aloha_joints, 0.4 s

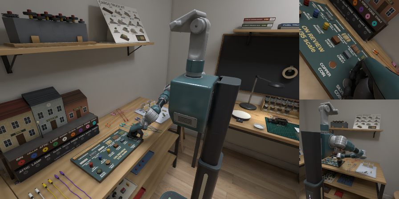R joints 57 37 -104 124 11 -73 85, 380 5 20, 0 0 -100, 94 33 0, 9, tips 18 29 107, 18 63 108, 6 44 67, -10 41 60, -22 41 54. Torso joints 745. Base. Camera -118 651 680, 48 -78 -40, -85 -53 2
[1.002, 0.642, -1.819, 2.169, 0.193, -1.273, 1.477, 0.10, 0.018, 0.029, 0.107, 0.018, 0.063, 0.108, 0.006, 0.044, 0.067, -0.010, 0.041, 0.060, -0.022, 0.041, 0.054, 0.745, 0.000, 0.000, 0.000]

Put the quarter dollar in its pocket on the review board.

[0.996, 0.642, -1.821, 2.163, 0.186, -1.269, 1.478, 0.07, 0.018, 0.031, 0.106, 0.018, 0.060, 0.106, 0.007, 0.044, 0.067, -0.010, 0.041, 0.060, -0.022, 0.041, 0.055, 0.745, 0.000, 0.000, 0.000]
